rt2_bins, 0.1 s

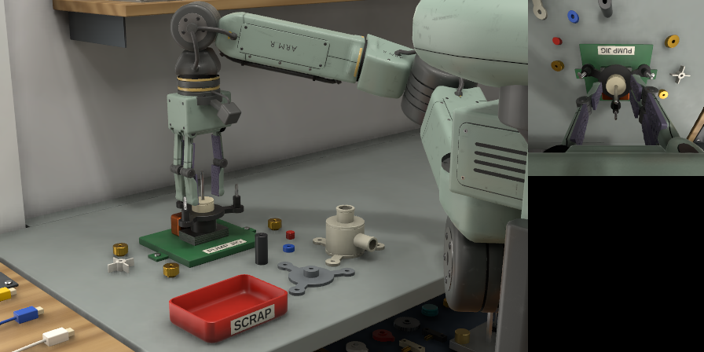R 752 0 94, 0 0 -100, 0 100 0, 45. Camera -213 703 444, 73 -63 -27, -65 -76 -1

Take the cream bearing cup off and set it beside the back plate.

0 128 128 126 128 128 128 158
